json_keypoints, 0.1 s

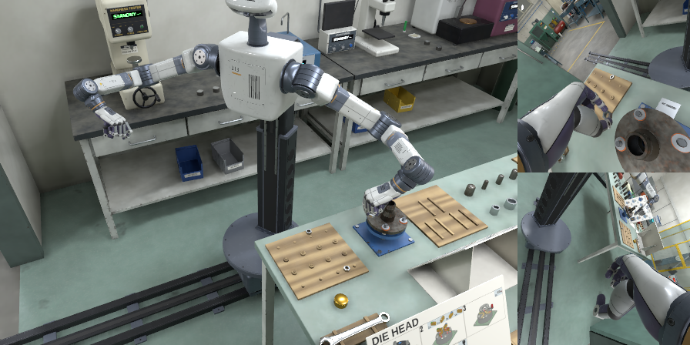R 439 -421 1018, 24 9 -97, -36 93 0, 22, tips 16 21 107, 17 72 108, 7 44 74, -10 40 66, -22 39 60. L 246 574 948, 0 0 -100, -49 87 0, 5, tips 15 -33 124, 16 -61 126, 7 -45 63, -10 -42 56, -22 -42 51. Base. Camera 1307 775 1906, -67 -41 -61, -52 85 -1
{"right": {"points": [411.0, -431.4, 1134.0, 446.9, -440.5, 1018.0, 431.9, -401.5, 1017.8], "thumb": [16.2, 21.1, 106.5], "index": [16.6, 72.3, 107.7], "middle": [6.5, 43.7, 74.1], "ring": [-9.9, 40.1, 66.1], "little": [-21.7, 38.6, 59.6]}, "left": {"points": [246.0, 574.9, 1067.9, 240.1, 585.5, 947.8, 252.5, 563.4, 947.9], "thumb": [15.2, -32.7, 123.9], "index": [16.3, -61.2, 125.5], "middle": [6.7, -44.9, 62.7], "ring": [-10.4, -42.4, 55.8], "little": [-22.0, -42.0, 51.1]}, "base": [0.0, 0.0, 0.000]}

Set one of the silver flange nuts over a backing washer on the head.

{"right": {"points": [411.2, -431.0, 1134.1, 447.1, -440.3, 1018.1, 432.0, -401.0, 1017.9], "thumb": [16.2, 21.5, 107.0], "index": [16.6, 72.9, 107.7], "middle": [6.6, 43.8, 74.2], "ring": [-10.0, 40.0, 66.0], "little": [-21.4, 38.6, 59.5]}, "left": {"points": [249.6, 622.1, 1069.9, 244.1, 629.8, 949.8, 255.8, 613.6, 949.9], "thumb": [16.3, -49.2, 119.0], "index": [17.7, -46.0, 119.7], "middle": [6.7, -44.9, 62.6], "ring": [-10.6, -42.6, 55.5], "little": [-21.4, -41.2, 51.4]}}
